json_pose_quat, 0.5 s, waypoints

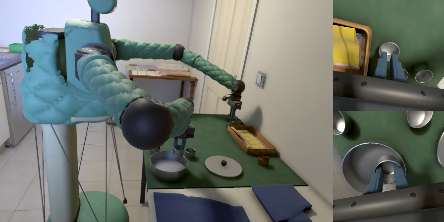R 465 -307 91, 0 0 -100, 100 -1 0, 22. L 911 142 76, 0 0 -100, 0 100 0, 9. Base. Camera 226 -1238 646, 16 92 -36, 99 -14 9
{"right": {"position": [0.465, -0.307, 0.091], "rotation": [0.000, 0.709, 0.705, 0.002], "gripper": 0.022}, "left": {"position": [0.911, 0.142, 0.076], "rotation": [0.000, 0.002, -1.000, -0.002], "gripper": 0.009}, "base": [0.000, 0.000, 0.000]}

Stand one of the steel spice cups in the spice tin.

{"right": {"position": [0.463, -0.308, 0.089], "rotation": [0.001, 0.706, 0.708, 0.002], "gripper": 0.030}}
